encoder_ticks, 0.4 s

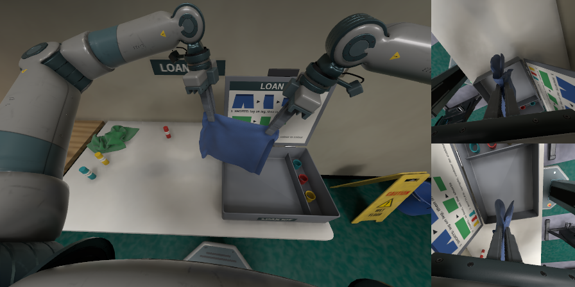R joints 105 46 -85 124 -74 79 4, 493 -127 387, 7 29 -95, -97 25 0, 7. L joints 98 31 -78 108 -74 92 -25, 537 70 387, -5 -19 -98, 97 -25 0, 8. Torso joints 788. Base. Head 7 49. Camera 134 8 710, 65 8 -75, 12 -99 0
3240,2568,1078,3463,1204,2952,2097,7,3162,2404,1157,3275,1211,3099,1758,8,788,0,0,2048,2127,2603

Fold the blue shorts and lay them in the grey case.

3241,2568,1078,3463,1205,2953,2099,6,3162,2406,1157,3275,1211,3099,1758,4,788,0,0,2048,2127,2602
